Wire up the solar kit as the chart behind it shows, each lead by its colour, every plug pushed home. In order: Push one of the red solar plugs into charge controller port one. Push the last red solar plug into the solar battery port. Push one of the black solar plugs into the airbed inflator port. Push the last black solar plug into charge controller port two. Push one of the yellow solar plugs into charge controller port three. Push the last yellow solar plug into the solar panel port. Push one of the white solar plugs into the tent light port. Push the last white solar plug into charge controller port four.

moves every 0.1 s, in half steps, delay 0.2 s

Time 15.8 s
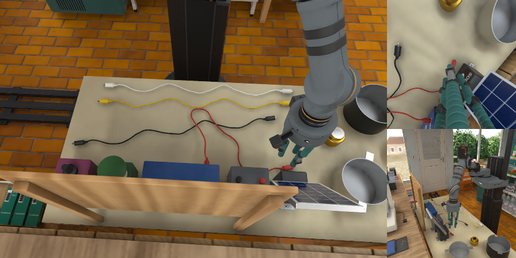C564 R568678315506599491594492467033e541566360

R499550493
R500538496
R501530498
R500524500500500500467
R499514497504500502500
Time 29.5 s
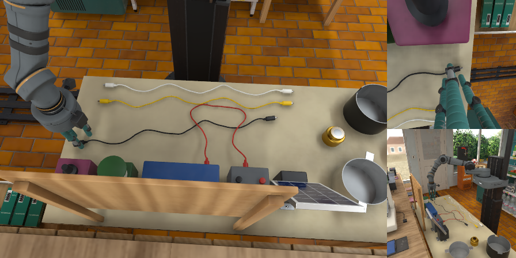C564 R415690334496600500420497440036e440571366

hold
R501500498500504500500
R501500498500512500500
R499500497500518500500
R499500497
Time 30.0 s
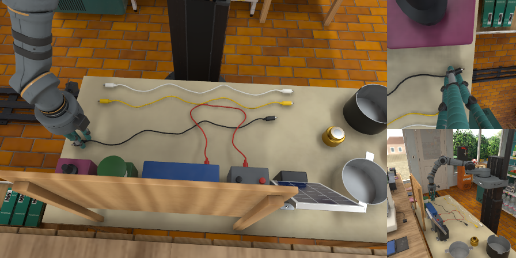C564 R415692334496600500419496441021e440573365

R501500498498504499500
hold
hold
R498486499
R500472500500496500500
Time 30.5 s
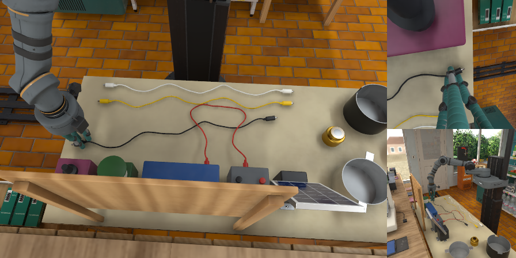C564 R415692334496600499414496448020e440573365

R500466500502478501500
R500468500502460501500
R502470501500450500500
R502474501500446500500
R503476499500444500500
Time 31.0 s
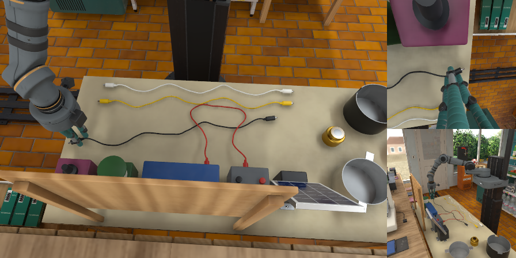C564 R415686334496600499424496435020e440568367

R504478500501444498500
R510480498501446498500
R514486497500446500500
R517494496500444500500
R518504493500444500500
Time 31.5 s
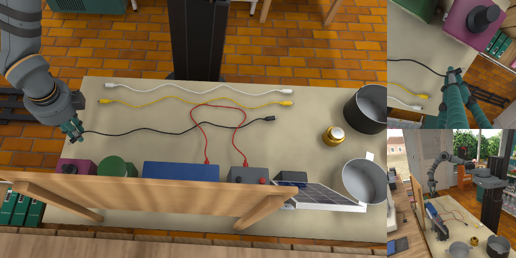C564 R416679333497600497466496406020e440562369

R517512486500446500500
R512514481500452500500
R505512483500464500500
R502510486498478499500
R499506491
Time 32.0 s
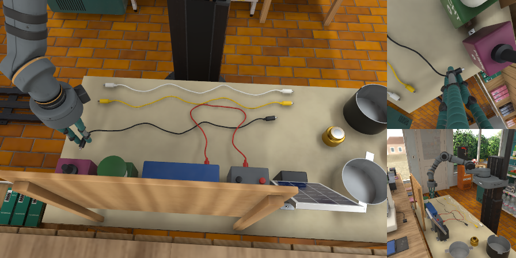C564 R421680331499600496515497401020e442563368

R499502497500498500500
hold
hold
hold
R499504487500502500500
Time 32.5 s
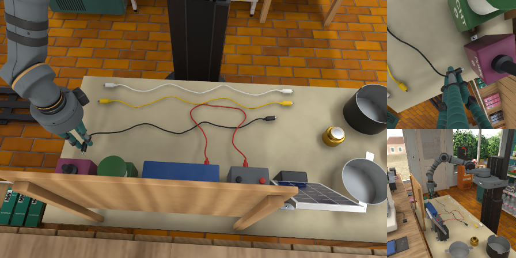C564 R421682329499600496525496403020e442566367

R500506474
R500506470500502500500
R498502473
R498500475
R498500473
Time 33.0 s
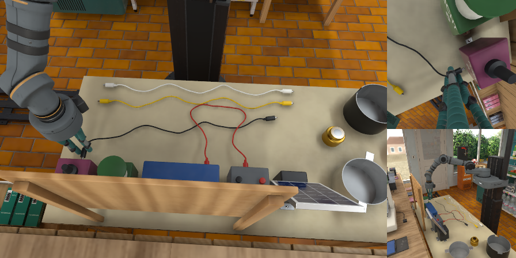C564 R421683324500600497524497403020e442569365

R497500471
R498500464
R499500467
R500500476
R499500487
